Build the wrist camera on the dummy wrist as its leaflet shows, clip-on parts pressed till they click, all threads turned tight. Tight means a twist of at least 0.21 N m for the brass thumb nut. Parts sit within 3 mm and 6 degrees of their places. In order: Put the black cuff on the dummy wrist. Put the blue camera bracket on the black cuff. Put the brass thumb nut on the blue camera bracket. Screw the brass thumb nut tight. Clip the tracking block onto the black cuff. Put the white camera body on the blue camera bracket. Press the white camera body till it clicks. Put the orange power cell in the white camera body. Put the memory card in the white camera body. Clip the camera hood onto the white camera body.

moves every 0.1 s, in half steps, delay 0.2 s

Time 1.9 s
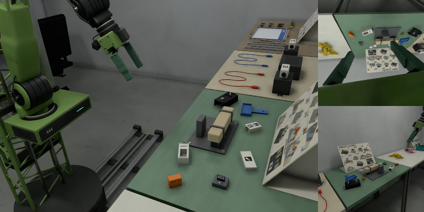C529 R472584458546588488520502598104e365456513

hold
B500496503
B500487512
B500475524
B499463535
B498453543
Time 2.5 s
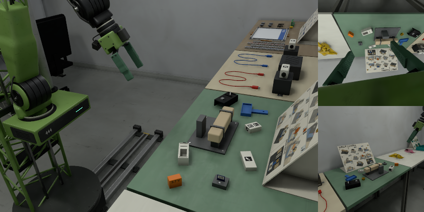C529 R472584459546588489518503598104e365456511

B497446550
B494442555
B491441556
B489443554
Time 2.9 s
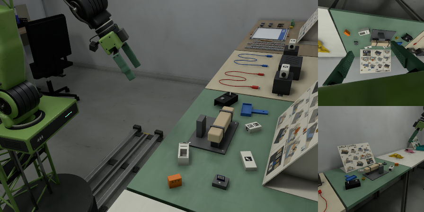C529 R471584460547588496504503600104e358456499

B488448550
B488455544
B488465536
B491476525
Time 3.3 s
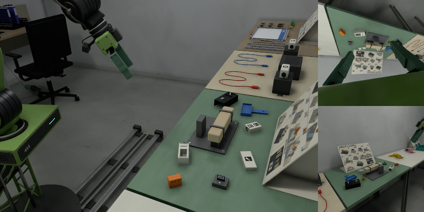C529 R466584463547588503488503599104e349456482

B496488513
hold
hold
hold
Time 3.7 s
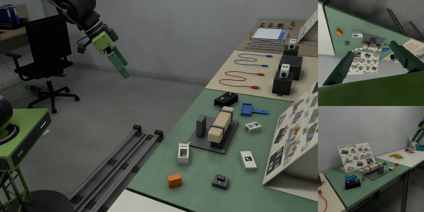C529 R463584464547588507482502598104e344456475

hold
hold
R509500505496492501500
R520500513492482501500
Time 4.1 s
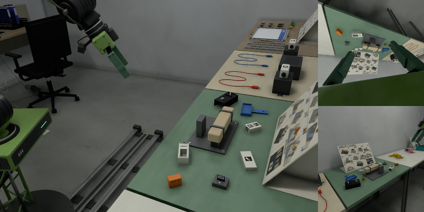C529 R463584465547588507482502598104e344456475

R538502527484466502500
R551502537478452503474
R565502548474440505500
R573502551470430504500
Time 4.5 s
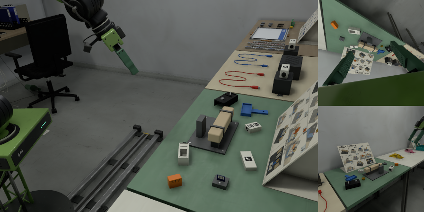C529 R469584469545589507463511592104e349456475

R578502552470426504500
R578502554472426504500
R576500554474426503500
R576500554474424503500
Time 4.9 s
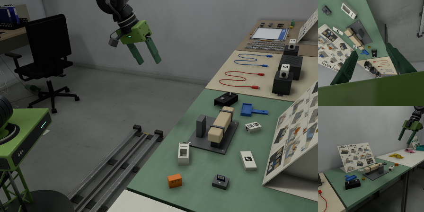C529 R485584480537593509422526556078e364460477

R576502552476424503500
R576504552476424503500
R578502552478424501500
R578506552480424503500
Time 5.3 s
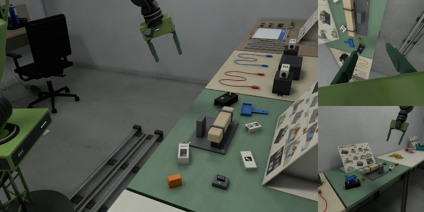C529 R502584492528596509404528498078e382466481

R576520552480422503500
R576538554480422503500
R576562554482422502500
R578582552484422504500
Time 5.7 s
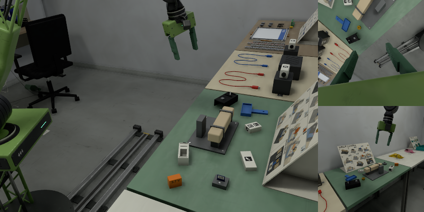C529 R519587503520598508422521441078e400474487

R578596552484422504500
R577602550486420504500
R575604550489420506500
R576602552489420506500
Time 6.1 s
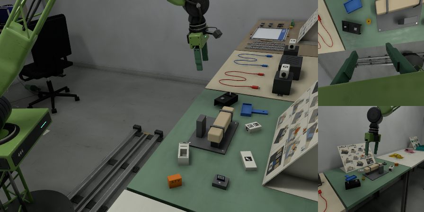C529 R536606515513599505470509405078e422490495

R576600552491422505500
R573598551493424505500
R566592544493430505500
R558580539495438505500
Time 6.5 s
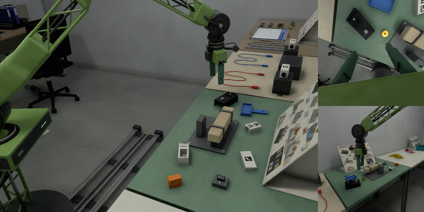C529 R553628526505600503530501404078e445512503

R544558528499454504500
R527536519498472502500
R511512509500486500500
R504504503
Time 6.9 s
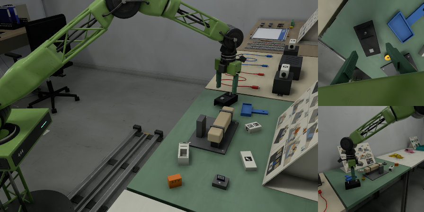C529 R564644534500600500566501425078e460533510

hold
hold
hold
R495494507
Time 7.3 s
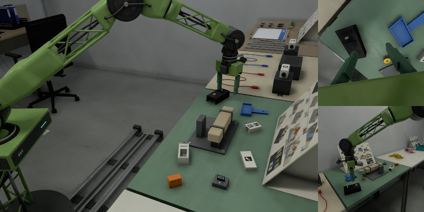C529 R565645535500600501569501427078e462536511

R490492515
R480500531
R475516542498498500500
R474528546
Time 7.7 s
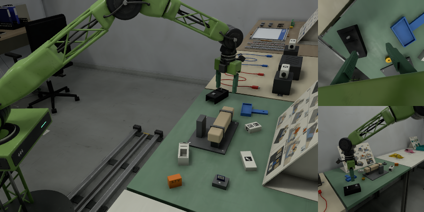C529 R563644537500600501568501427078e461534512

R476538544500498500500
R482542529
R490542515
R497538506
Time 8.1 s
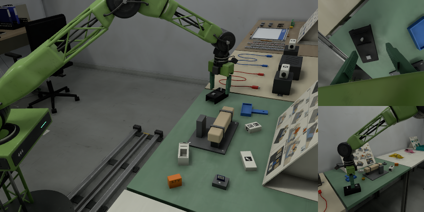C529 R558650546500600500569500428078e459534518

R499532504
R500524500
R500514500
R500506500
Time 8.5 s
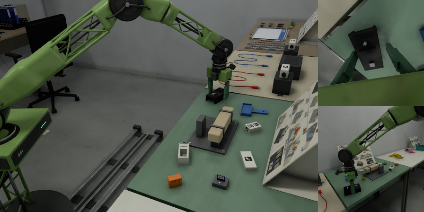C529 R557658548500600500570500428078e461537520

hold
R500500500500500500460
R500500500500500500460
R500500500500500500460
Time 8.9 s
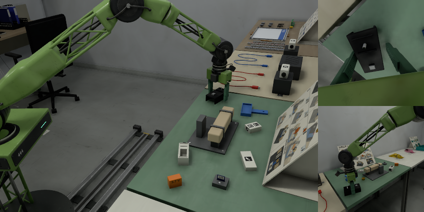C529 R557660548500600500570500428078e461538520

R500500500500500500460
R500500500500500500490
R500500500500500500490
R500500500500500500490
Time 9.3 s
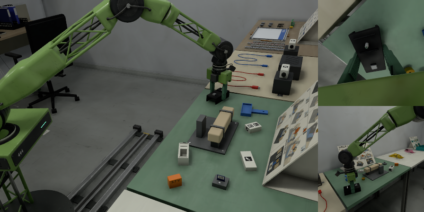C529 R557660548500600500570500428057e461538520

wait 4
R499486492500508500500
R498470482500518500500
R495442466500534500500
R494422452500550500500
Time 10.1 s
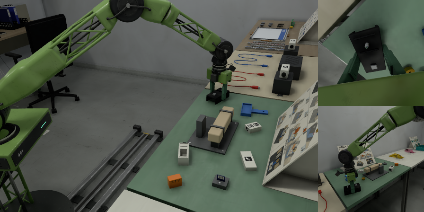C529 R557659547500600500568500426057e461538520

R492408439500564500500
R490414429500572500500
R490438427500576500500
R490462427500576500500
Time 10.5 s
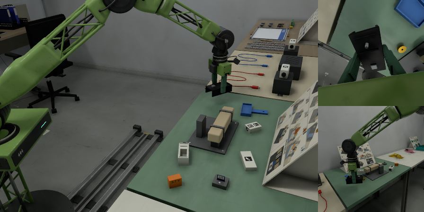C529 R556643537500600500537500407057e456527513

R490484427500576500500
R490494425500578502500
R490498427500578502500
R490500427498576500500
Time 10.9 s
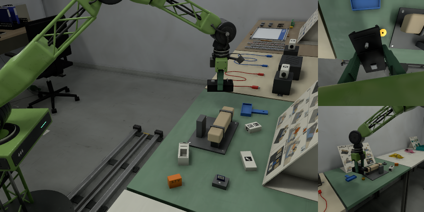C529 R553634521501600500480500402057e451519503

R488498427498576500500
R490498427500578500500
R490502427500576500500
R490500427500576500500
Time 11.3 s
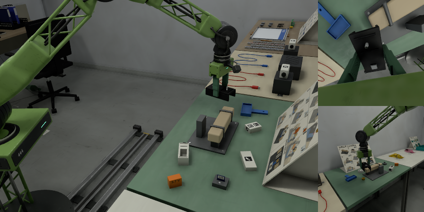C529 R551633505500600500428500430057e450515494

R490500427500578500500
R490500427500576500500
R491498431498574500500
R491498435498570500500
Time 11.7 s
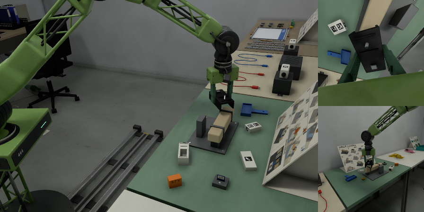C529 R549634488500600500401500483057e449513484

R493502446500556500500
R495506460500540500500
R497512478498524500500
R499516490500510500500
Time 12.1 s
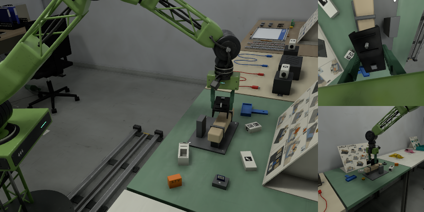C529 R547634474500600500406500533057e447512476

R500512498
hold
hold
hold
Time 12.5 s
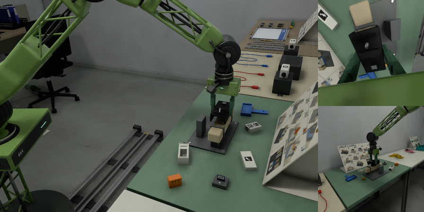C529 R546637471500600500410500544057e448513474

hold
R502502500
R504504501
R504508501
R502510500
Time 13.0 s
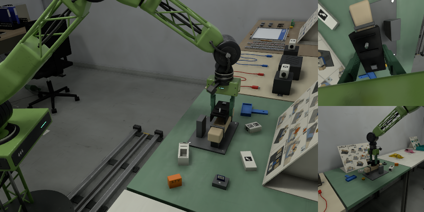C529 R547637471500600500410500544057e448513474

R500512498
R498512500
R500510500
R500510500
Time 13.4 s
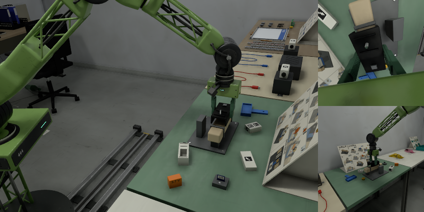C529 R547639471500600500410500543057e449514474

R500512500500502500500
R500514500
R500514500
R500510500
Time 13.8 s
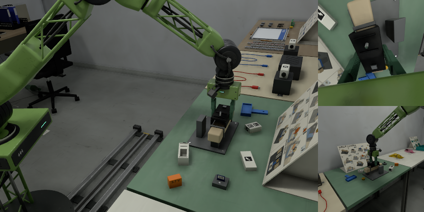C529 R547641471500600500410500544057e450515475

R500510500
R500512500
R498510500
R500510500
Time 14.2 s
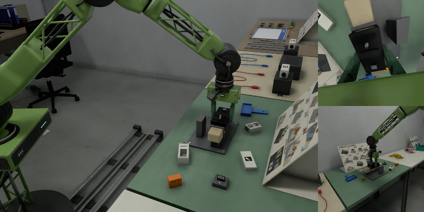C529 R547644471500600500410500544057e451516474

R500510500
R500508500
R500504500
hold
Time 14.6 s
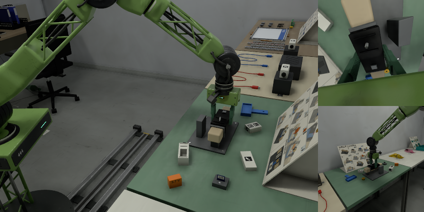C529 R547646471500600500410500544057e452517474

hold
R500502500500500500513
hold
hold
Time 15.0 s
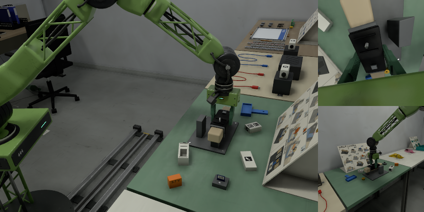C529 R547647471500600500410500544057e452517474

hold
R500494500
R500482500
R500464500
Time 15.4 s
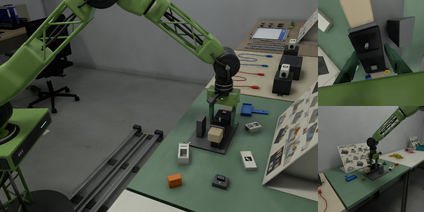C529 R547647471500600500410500544070e452517474

R500442500
R503436504500496500500
R508452511500488500500
R519474524500476500534
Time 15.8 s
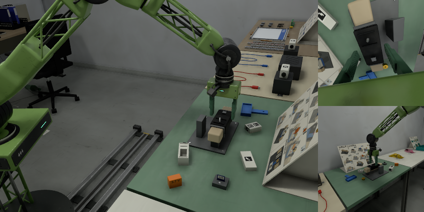C529 R547637471500600500410500544070e449514474

R533490538500458500500
R545498552500440500500
R555502565500428500500
R560500573500422500500
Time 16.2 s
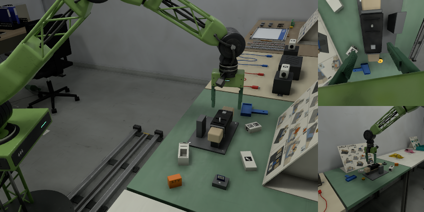C529 R553632478500600500402500520091e449514477

R562500572500422500500
R560504573500420500500
R560512573500420500500
R562524572500422498500
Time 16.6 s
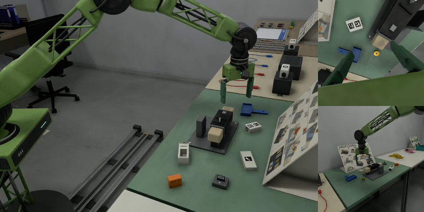C529 R566632493500600500408500462104e457524486

R560544569500424498500
R553562564500430500500
R543574551500444500500
R531568534502460498500
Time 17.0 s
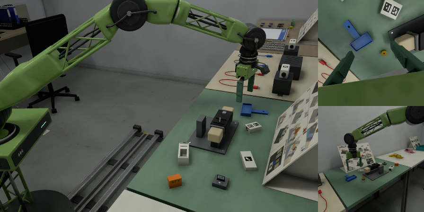C529 R579639509500600500445500417104e467540495

R517546518502478498500
R505526505
R500512502
R500504500500500500500
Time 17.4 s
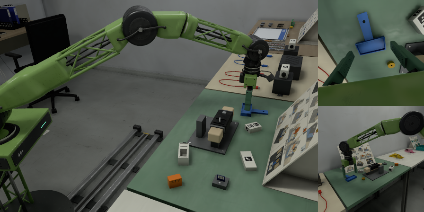C529 R584651515500600500468500405104e474555500

hold
hold
R500502500
R500508500
R500518500
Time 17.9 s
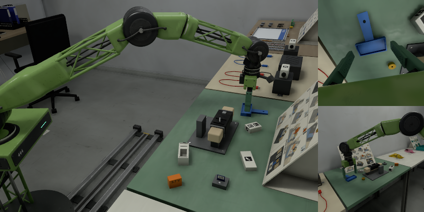C529 R584652516500600500468500405104e475556500

R500526498
R502528498
R500524500
R500516500
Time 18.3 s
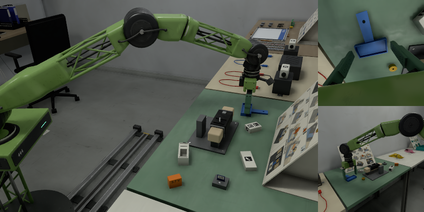C529 R584656515500600500468500405104e475557500

R500508500
R500504500
R500502500500500500460
R500500500500500500460
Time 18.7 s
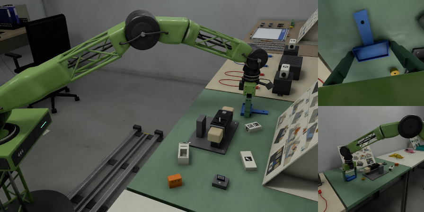C529 R584660515500600500468500405104e476559500

R500500500500500500460
R500500500500500500460
R500500500500500500490
R500500500500500500490
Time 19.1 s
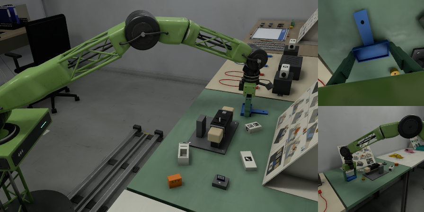C529 R584660515500600500468500405092e476559500

R500498500500500500490
hold
hold
hold
hold
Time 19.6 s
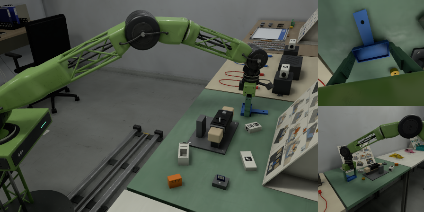C529 R584660515500600500468500405091e476559500

hold
R500488500
R500472500
R491444493
R480424485500502500500
R460406469
